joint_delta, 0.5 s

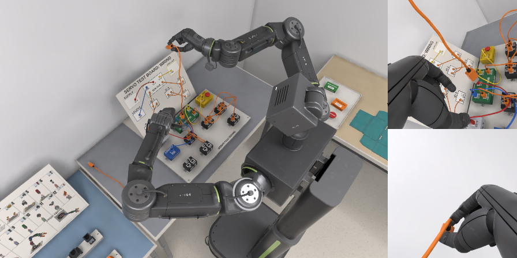R joints 119 35 -87 115 29 -62 98, 552 5 1422, 74 43 -52, 58 0 82, 2, tips 13 29 105, 13 49 106, 5 38 53, -9 35 48, -18 35 43. L joints 111 53 -111 117 91 -36 18, 494 93 1108, 3 -15 -99, -65 75 -13, 22, tips 12 -15 105, 13 -63 106, 6 -37 62, -8 -34 56, -18 -33 50. Torso joints 790. Base. Camera -25 522 2067, 38 -40 -84, -75 -67 -2

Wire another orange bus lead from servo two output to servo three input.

R500500500500500500501498t502514495i502486495m500500500r500500500l500500500 L479494493458447506747499t500500500m500500500r500500500l501500499 B500500500
